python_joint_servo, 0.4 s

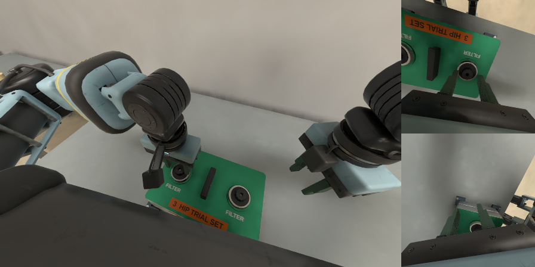R joints 118 45 -72 133 -77 103 -20, 352 -170 1001, 0 0 -100, -94 -34 0, 40. L joints 115 34 -77 135 97 -100 -85, 330 114 961, 0 0 -100, 11 99 0, 44. Torso joints 390. Base. Camera 194 19 1288, 61 16 -78, 25 -97 0
right.servo_j([2.066, 0.787, -1.251, 2.330, -1.345, 1.802, -0.346])
right.gripper.move(0.040)
left.servo_j([2.011, 0.601, -1.343, 2.358, 1.685, -1.743, -1.489])
left.gripper.move(0.044)
torso.move(0.390)
base.move(0.000, 0.000, 0.000)

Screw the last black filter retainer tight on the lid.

right.servo_j([2.058, 0.788, -1.256, 2.331, -1.353, 1.798, -0.348])
left.servo_j([2.140, 0.832, -1.266, 2.390, 1.887, -1.776, -1.388])
left.gripper.move(0.082)
torso.move(0.393)
